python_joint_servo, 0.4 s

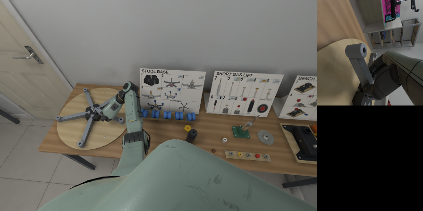R joints 50 35 57 53 -102 -154, 596 -323 842, 67 8 -74, -11 99 0, 20, tips 20 35 148, 31 74 150, 9 74 149, -14 51 67. Torso joints 654. Base. Head -61 54. Camera 66 -64 1625, 29 -51 -81, -87 -49 0
arm.servo_j([0.869, 0.604, 0.986, 0.929, -1.784, -2.687])
arm.gripper.move(0.020)
arm.move_thumb(0.020, 0.035, 0.148)
arm.move_index(0.031, 0.074, 0.150)
arm.move_middle(0.009, 0.074, 0.149)
arm.move_ring(-0.014, 0.051, 0.067)
torso.move(0.654)
base.move(0.000, 0.000, 0.000)
head.move(-1.059, 0.949)

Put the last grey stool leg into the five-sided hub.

arm.servo_j([0.868, 0.633, 0.919, 0.916, -1.788, -2.705])
arm.gripper.move(0.005)
arm.move_thumb(0.023, 0.065, 0.137)
arm.move_index(0.028, 0.057, 0.144)
arm.move_middle(0.008, 0.060, 0.144)
arm.move_ring(-0.014, 0.051, 0.068)
